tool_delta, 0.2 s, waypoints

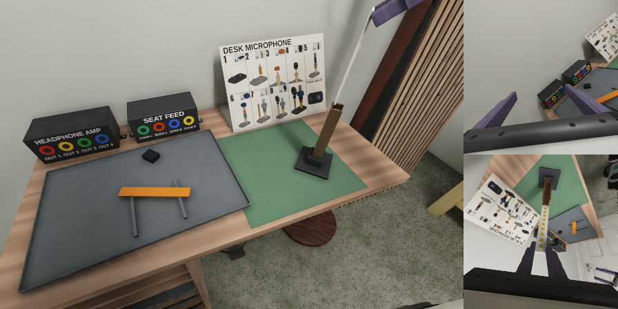R 262 96 436, -64 69 32, -44 0 -90, 27. L -460 144 184, -7 28 96, 92 40 -5, 128. Base. Head -13 46. Camera 494, 0 72 69, 100 0 0

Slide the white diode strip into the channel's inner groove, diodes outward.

R504500504500500500491 L500501501 B500500500 E505499
